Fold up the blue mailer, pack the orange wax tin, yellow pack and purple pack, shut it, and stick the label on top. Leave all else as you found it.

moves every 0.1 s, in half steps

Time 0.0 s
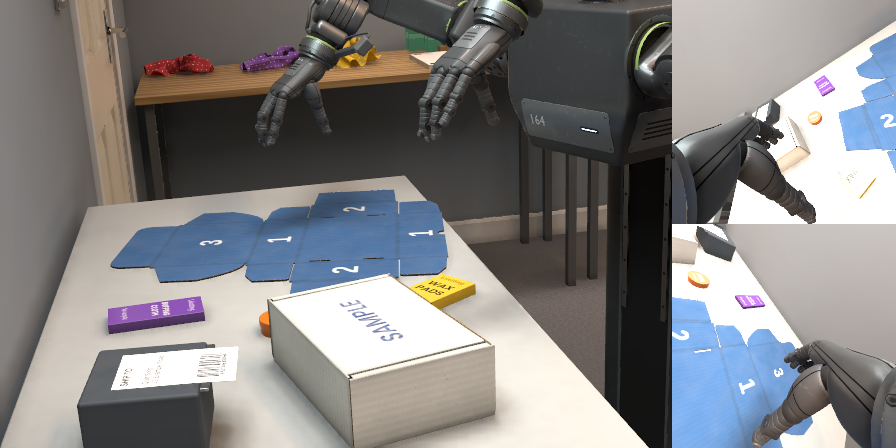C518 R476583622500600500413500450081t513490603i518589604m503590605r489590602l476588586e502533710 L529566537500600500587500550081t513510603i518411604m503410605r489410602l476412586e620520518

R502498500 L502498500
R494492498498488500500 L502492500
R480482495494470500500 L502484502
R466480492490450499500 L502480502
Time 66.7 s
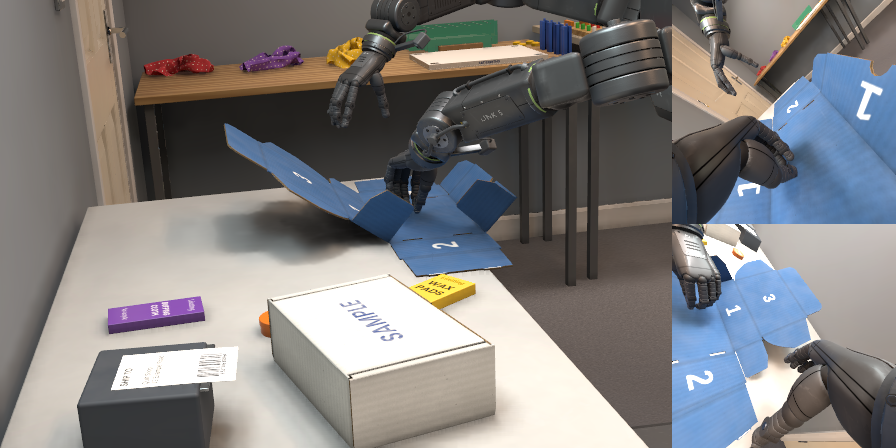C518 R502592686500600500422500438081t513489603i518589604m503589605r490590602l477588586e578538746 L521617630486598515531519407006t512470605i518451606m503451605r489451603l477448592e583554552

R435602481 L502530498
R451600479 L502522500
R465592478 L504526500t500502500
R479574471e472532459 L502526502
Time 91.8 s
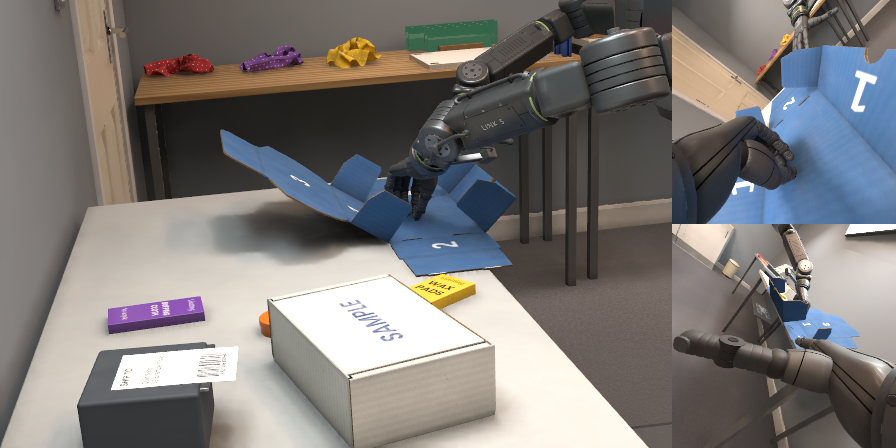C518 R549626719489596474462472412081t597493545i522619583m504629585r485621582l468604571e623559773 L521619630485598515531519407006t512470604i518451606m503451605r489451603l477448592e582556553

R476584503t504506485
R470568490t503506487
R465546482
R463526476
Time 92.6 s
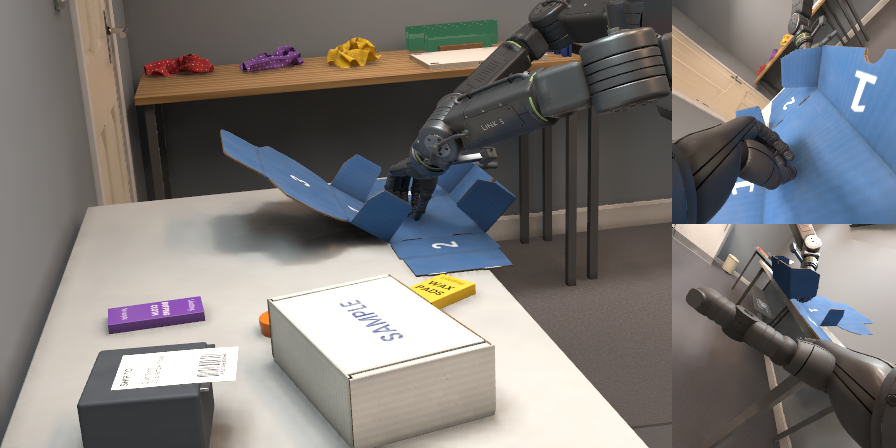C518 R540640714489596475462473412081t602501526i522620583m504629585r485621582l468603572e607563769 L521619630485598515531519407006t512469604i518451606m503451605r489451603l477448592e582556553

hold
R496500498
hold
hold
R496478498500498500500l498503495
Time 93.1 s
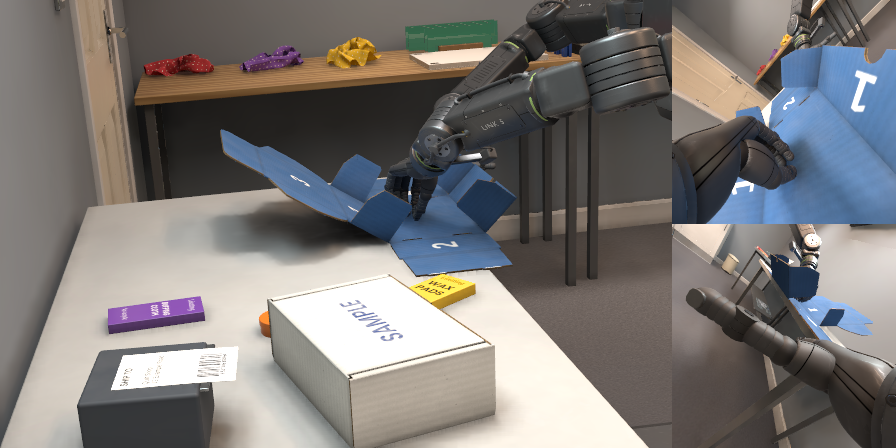C518 R539640713489596475462472412081t602501526i522620582m504629585r485621582l468603572e606563768 L521619630485598515531519407006t512469604i518451606m503451605r489451603l477448592e582556553

R492456498500496500500l497503495
R490438497500494500500l495503495
R488432495500494500500l493503495
R488432491498492500500m499500501l493502495
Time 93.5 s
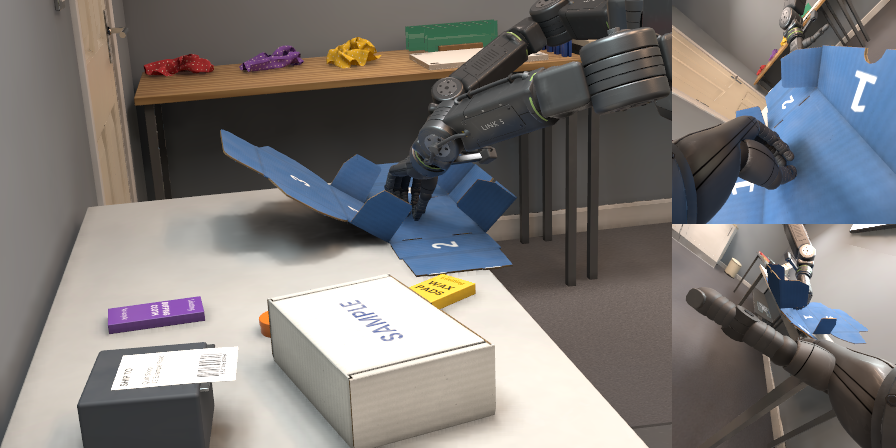C518 R537630713489596475465472411081t602501526i522620582m504628586r485621582l463605568e608561769 L521619630485598515531519407006t512469604i518451606m503451605r489451603l477448592e582556553

R491432488498490500500m499498503l501501498
R491432484498488500500l504500501
R489430477498486500500m500500501l505500501
R488426469498482500500i501505494m500502498
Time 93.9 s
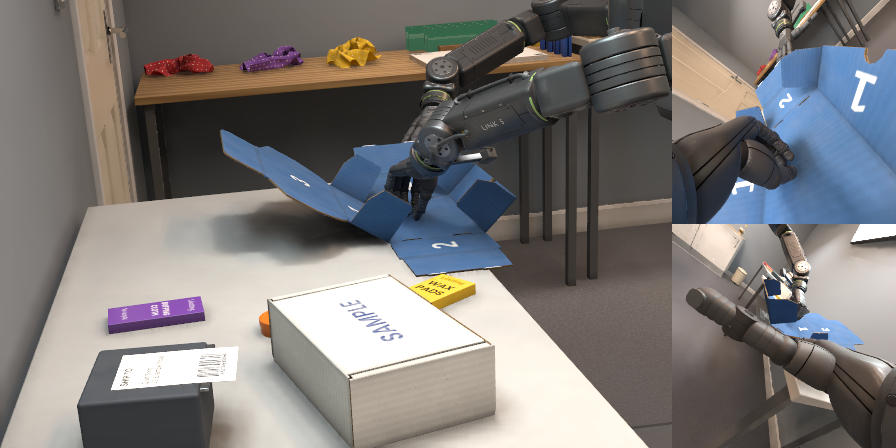C518 R536619710491596473471471409081t602501526i522619583m503628588r485621582l466605570e608559769 L521619630485598515531519407006t512469604i518451606m503451605r489451603l477448592e582556553

R486422459498480500500l502499501
R483426447498478500500m501502498l501499502
R481432437496478500500i500504494
R478442427496478500500i500504493
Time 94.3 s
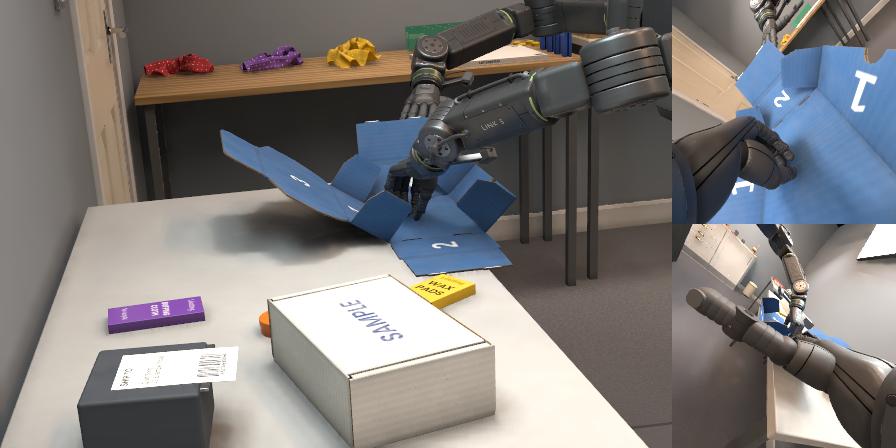C518 R534608703494596471481471406081t602501526i523622579m504629586r485621582l468604571e603556767 L521619630485598515531519407006t512469604i518451606m503451605r489451603l477448592e582556553

R478450421496478500500i499504493
R476460415498478500500i499504493m499502497
R477470411498478500500i500500499m499505493e434488457
R481482407500480500500i500499502e432490452
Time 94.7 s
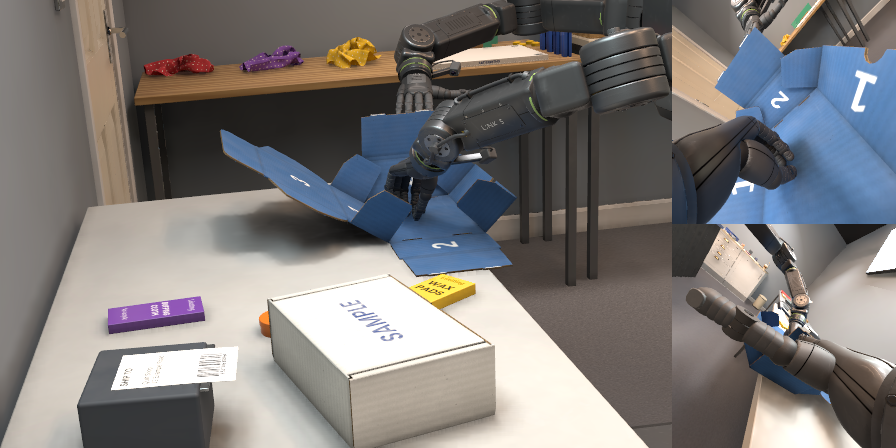C518 R530600687498595469495469405081t602501526i522624577m503631583r485621582l468604571e593555761 L521619630485598515531519407006t512469604i518451606m503451605r489451603l477448592e582556553

R484492415500484500500i501498503m499504493e444492457 Lt504516503
R495500472500496500500m499502496e485494487
R506506538500508500500i500498502m500498501
R517516591500518500500m500494508
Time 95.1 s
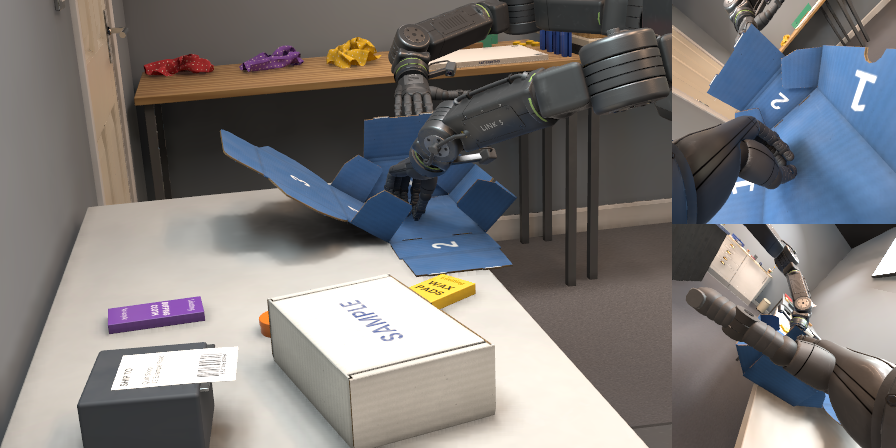C518 R529600684499595469497469405081t602501526i523622580m503632580r485621582l468604571e588554758 L521619630485598515531519407005t512469604i518451606m503451605r489451603l477448592e582556553

R522528609500524500500i500498502m501493510
R527544606502528500500m502495507
R527556598504528500500m503495507
R532564584504526498500m502498503
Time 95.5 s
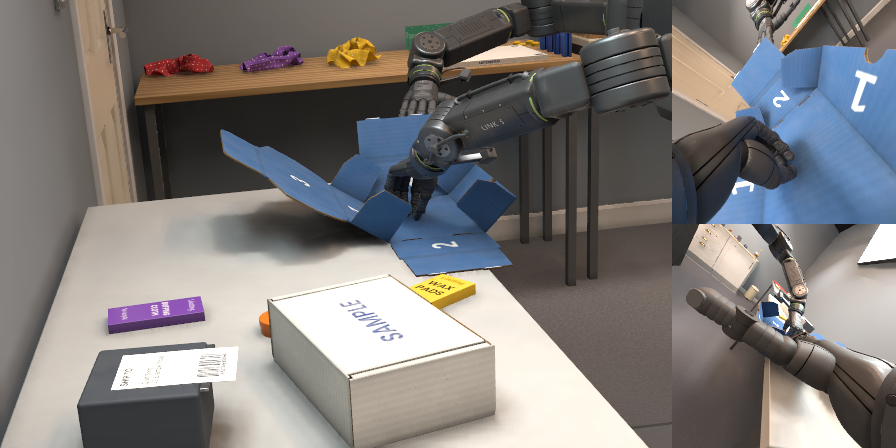C518 R534607702494595471482470406081t602501526i523620581m505626590r485621582l468604571e601556766 L521619630485598515531519407006t512469604i518451606m503451605r489451603l477448592e582556553

R538564570502522498500m500501499
R551548553m499503496
R564522539m499504495
R571468518m499505493
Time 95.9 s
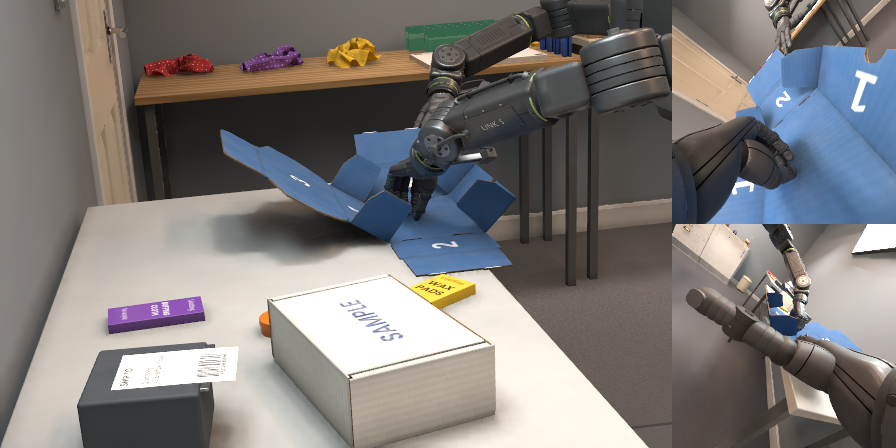C518 R542614711492596472475470408081t602501526i523620582m504626589r485621582l468604571e613558771 L521619630485598515531519407006t512469604i518451606m503451605r489451603l477448592e582556553

R568428500
R549428488500500500500
hold
R506484494m500503496
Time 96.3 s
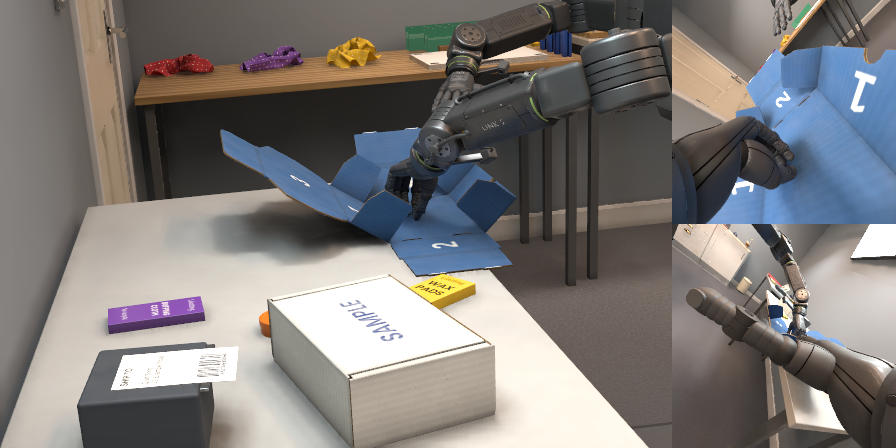C518 R550604710491596472475471408081t602501526i523620582m504628587r485621582l468604571e623557773 L521619630485598515531519407006t512469604i518451606m503451605r489451603l477448592e582556553

hold
hold
hold
R480478467506506496500t492491528i496471521m500466519r504463520l507485514 L502480494
R461456434510514495500t474487552i495452524m500450519r504458520l509476518 L503432488t504517503e511454487
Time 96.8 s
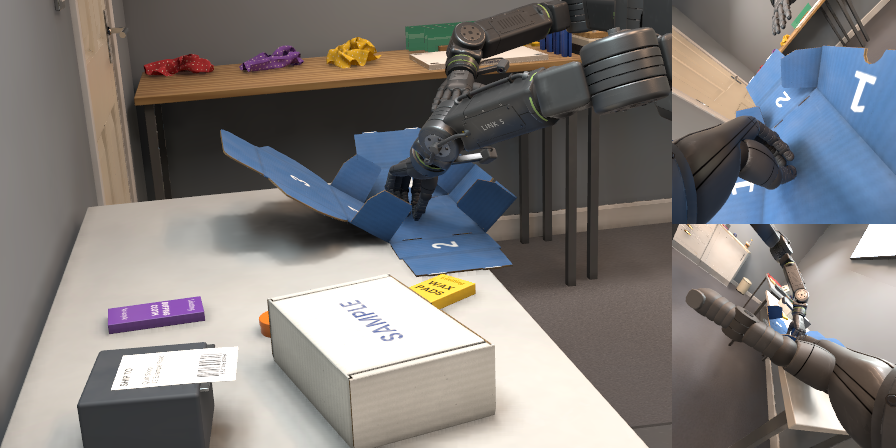C518 R550603710492596472474470408081t602501527i523620582m504628587r485621582l468603572e623557773 L521619630485598515531519407006t512469604i518451606m503451605r489451603l477448592e582556553

R449436405514518495500t450490565i496455520m500453515r503462515l508477516e419484480 L506386470
R449426395516520495500t427501552i498471506r501481503e407474471 L508364452504500500500t499496500
R451424395516520495500t431511531i499485501m500491500r500487501l501494503e396460461 L501388442514494493500t498488498
R447426395516522495500i500489500m500491500r500487500l500493501 L485424437527488483500t497487498
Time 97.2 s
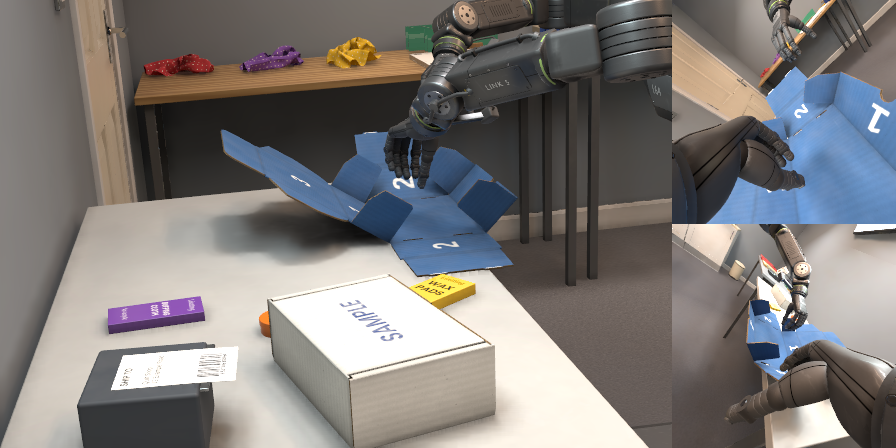C518 R542594696494598480465479409072t545491599i518571605m504579606r489578602l477578591e608554769 L521603625486598516531520407018t515482607i518451606m503451605r489451603l477448592e587545547

R443428395516522495500t480511502i500488500m500488500r500488500l500489501 L465460436541482474500t499491498
R441434397514520495500t494509500i500488500m500488500r500488500l501489500 L455478436550478469500t499496499
R437456397510516497500t499508500i500487500m499488500r500488500l501489500 L453490438554476467500e511590489
R431484400506510498500t500510500i500494500m499487500r500488500l501488500 L457494440554476467500e506594498
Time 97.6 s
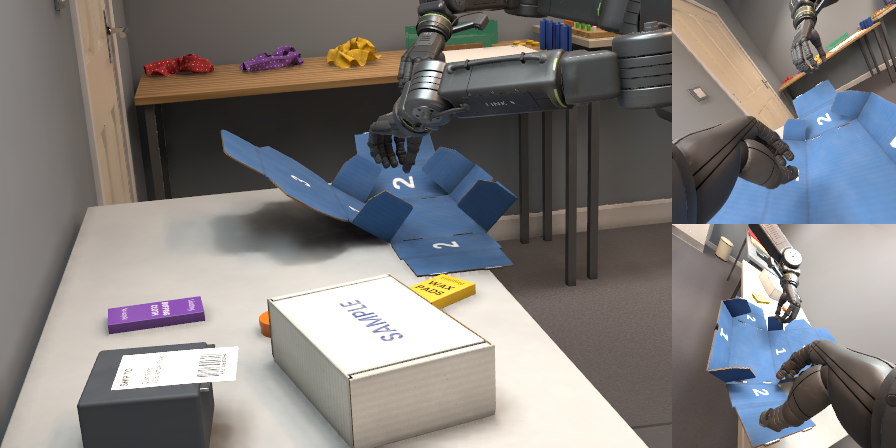C518 R531582677496600491453490412042t513506605i518556606m504565606r489561602l477564592e591545759 L515595615498592540546536419007t513471605i518451606m503451605r489451603l477448592e590555543

R425508402t500510500i500494500m500487500r500489500l500488500 L472498457539482476500e504574502
R423522408t500510500m500488500r500495500l500495500 L485500475
R445522433t500511499m500494499r500496500l500495500
R472514465t500513499m500496499
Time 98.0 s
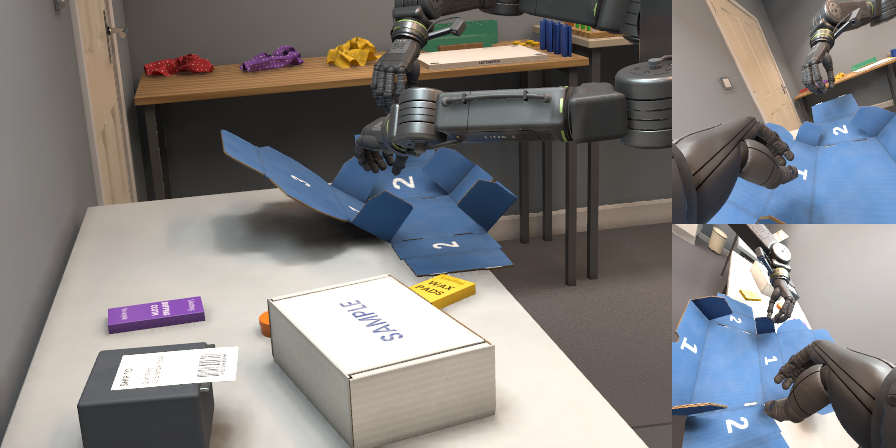C518 R519583662497600493451492413021t513517605i518550606m503550606r489551602l477554592e577543745 L511594609504583555557543430007t513471605i518451606m503451605r489451603l477448592e590564543

R493506490t500507499i500497499m500498499
R500502500500500502500t501515495i500491496m500495498
Rt500502500i500500499m500500501
Rt500502501i500502501m500501501
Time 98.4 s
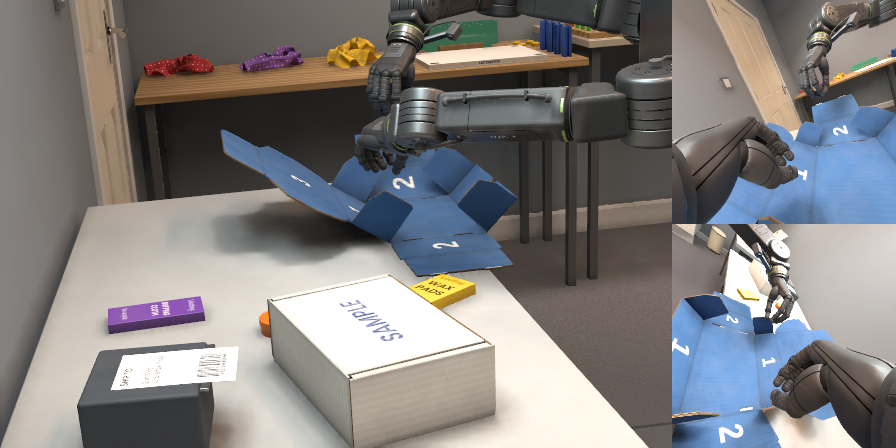C518 R517584661496600492451491413004t513529602i518545604m503547604r489550602l477551592e575543743 L511594610504583555557544430007t513471605i518451606m503451605r489451603l477448592e590564543

Ri500505502
R504504494t500503499i499500500m500499499
R508530464t500501500i500501500m500501500
R514562429i500501500e466510454
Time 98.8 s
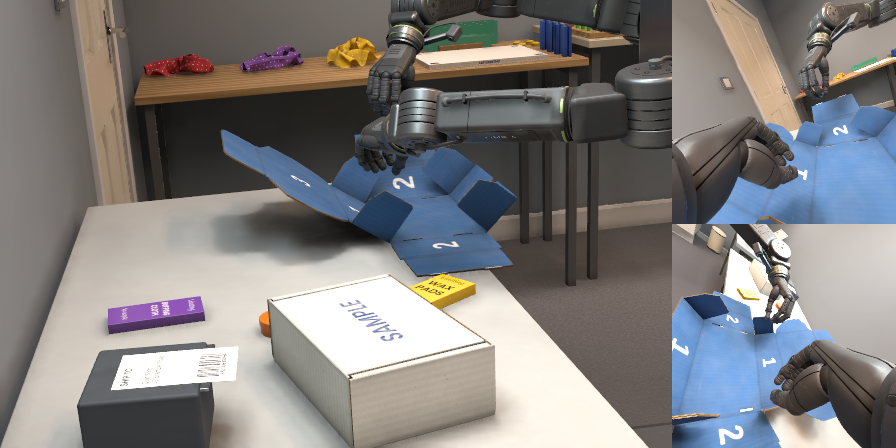C518 R518585659496600492451491413005t513530603i517548605m503548605r489550602l477551592e575543743 L511594610504583555557543430007t513471605i518451606m503451605r489451603l477448592e590564543

R515590405m500501500e455516436
R517604401
R514620423
R511630448
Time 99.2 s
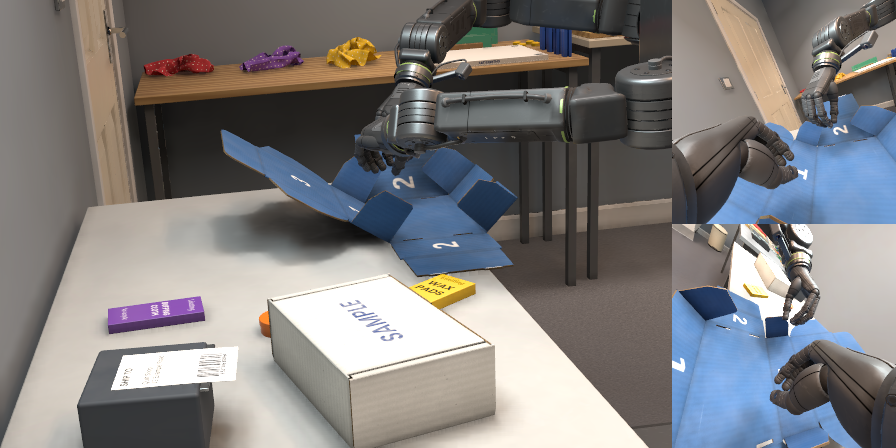C518 R520602644496600493451492413008t513529604i517549605m503549605r489550602l477551592e568547732 L511595609504583555557543430007t513471605i518451606m503451605r489451603l477448592e590564543

R507616474
R505590490e489540479
R504560498
R504540500
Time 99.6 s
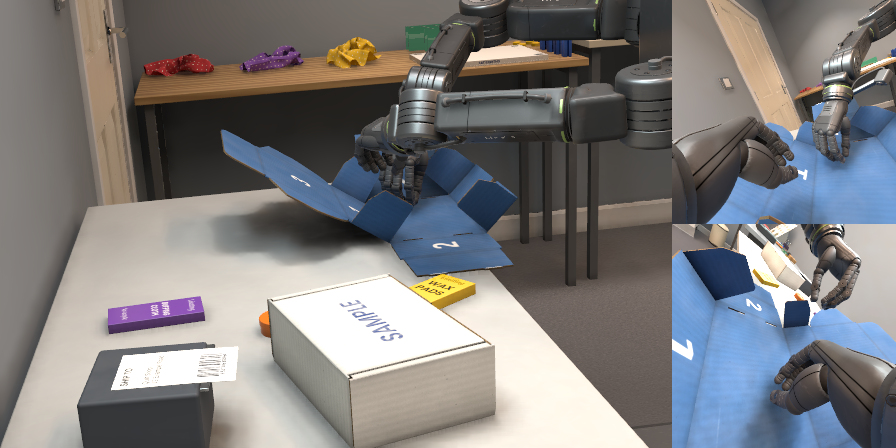C518 R520618641496600493451492413008t513529604i517549605m503549605r489550602l477551592e565554728 L511595610504583555557543430007t513471605i518451606m503451605r489451603l477448592e590565543

R502528500
R502526502
hold
hold
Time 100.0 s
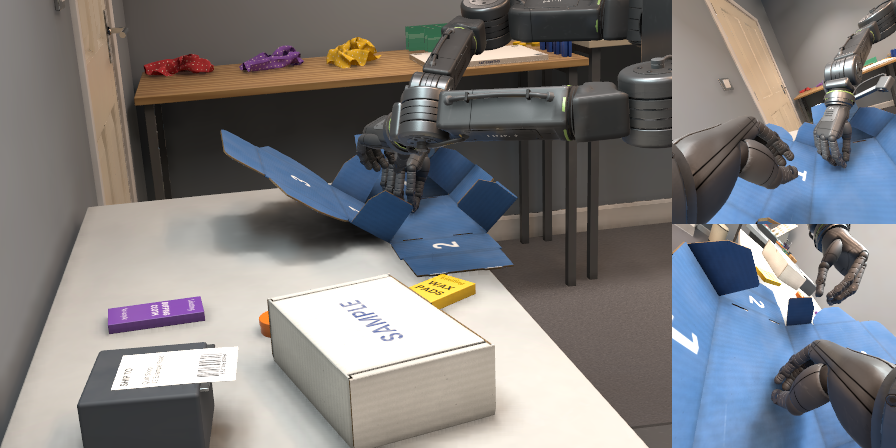C518 R521620641495600492451491413006t512531603i517549605m503549605r489550602l477551592e565555728 L512594610504583555556544430007t513471605i518451606m503451605r489451603l477448592e590565543

hold
Rt501498502
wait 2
Rt501497502
hold
L500502498
